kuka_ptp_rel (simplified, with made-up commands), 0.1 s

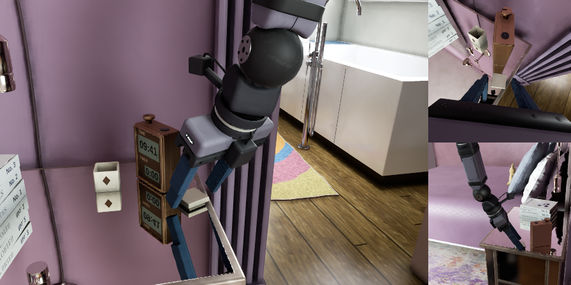R joints 13 52 114 -119 23 156, 497 -193 23, 31 -41 -85, -79 -61 1, 70. Torso joints 708. Camera 488 323 310, -4 -93 -37, -100 3 3

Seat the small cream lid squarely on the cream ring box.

PTP_REL {A1 0.03, A2 0.02, A3 0.05, A4 -0.19, A5 0.03, A6 0.18}
